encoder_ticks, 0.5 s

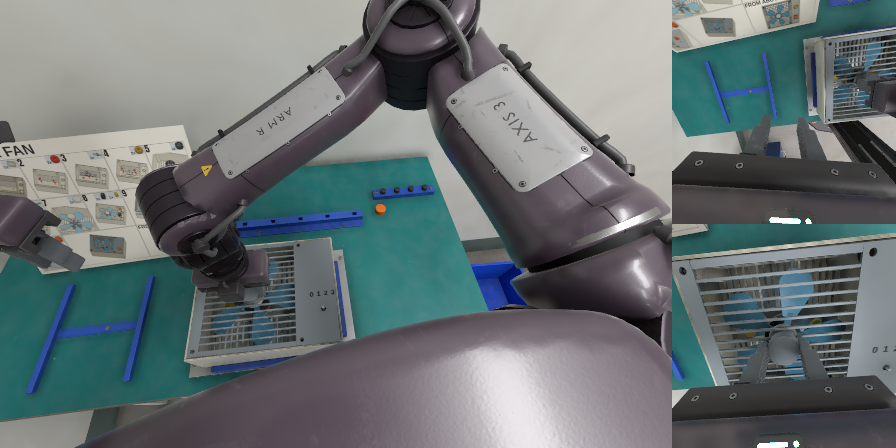R joints 103 -4 -111 101 -66 8 27, 348 79 119, 0 -1 -100, -22 -98 1, 38. L joints 149 58 -134 122 -83 28 -60, 397 284 297, 0 0 -100, -42 -91 0, 33. Torso joints 754. Base. Camera 121 -20 650, 50 -17 -85, -32 -95 0
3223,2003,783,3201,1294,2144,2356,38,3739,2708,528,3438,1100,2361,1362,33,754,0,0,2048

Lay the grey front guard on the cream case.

3221,1999,782,3197,1293,2143,2356,25,3738,2708,528,3438,1100,2361,1362,33,753,0,0,2048
